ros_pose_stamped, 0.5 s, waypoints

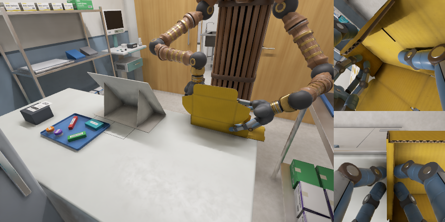R 647 -97 54, 0 0 -100, 71 71 0, 21, tips 0 -18 179, 22 0 180, 0 22 180, -21 0 179. L 649 116 45, 3 -82 -57, -1 57 -82, 109, tips 0 32 179, 80 5 181, 0 -97 179, -81 -2 179. Base. Camera 1441 142 549, -76 -40 -52, -45 89 -4
right_pose: {position: {x: 0.6467, y: -0.0968, z: 0.0536}, orientation: {x: -0.383, y: -0.924, z: -0.001, w: 0.001}}
right_gripper: {position: 0.0205}
right_thumb: {thumb_x: 0.0000, thumb_y: -0.0185, thumb_z: 0.1791}
right_index: {index_x: 0.0221, index_y: 0.0001, index_z: 0.1798}
right_middle: {middle_x: 0.0004, middle_y: 0.0217, middle_z: 0.1796}
right_ring: {ring_x: -0.0206, ring_y: -0.0003, ring_z: 0.1788}
left_pose: {position: {x: 0.6495, y: 0.1163, z: 0.0447}, orientation: {x: -0.013, y: 0.886, z: -0.463, w: 0.009}}
left_gripper: {position: 0.1094}
left_thumb: {thumb_x: 0.0000, thumb_y: 0.0322, thumb_z: 0.1786}
left_index: {index_x: 0.0804, index_y: 0.0052, index_z: 0.1814}
left_middle: {middle_x: 0.0002, middle_y: -0.0969, middle_z: 0.1787}
left_ring: {ring_x: -0.0807, ring_y: -0.0022, ring_z: 0.1791}
base: {forward: 0.0000, left: 0.0000, turn_left: 0.000}

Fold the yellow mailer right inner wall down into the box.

right_pose: {position: {x: 0.6471, y: -0.0976, z: 0.0531}, orientation: {x: -0.383, y: -0.924, z: 0.000, w: 0.001}}
right_gripper: {position: 0.0000}
right_thumb: {thumb_x: 0.0000, thumb_y: -0.0008, thumb_z: 0.1688}
right_index: {index_x: -0.0049, index_y: -0.0003, index_z: 0.1631}
right_middle: {middle_x: 0.0000, middle_y: -0.0045, middle_z: 0.1638}
right_ring: {ring_x: 0.0032, ring_y: 0.0006, ring_z: 0.1645}
left_pose: {position: {x: 0.6494, y: 0.1144, z: 0.0380}, orientation: {x: -0.014, y: 0.875, z: -0.484, w: 0.006}}
left_gripper: {position: 0.1169}
left_thumb: {thumb_x: 0.0000, thumb_y: 0.0395, thumb_z: 0.1799}
left_index: {index_x: 0.0748, index_y: 0.0041, index_z: 0.1816}
left_middle: {middle_x: 0.0002, middle_y: -0.0971, middle_z: 0.1787}
left_ring: {ring_x: -0.0748, ring_y: -0.0022, ring_z: 0.1796}
base: {forward: 0.0001, left: 0.0001, turn_left: 0.000}
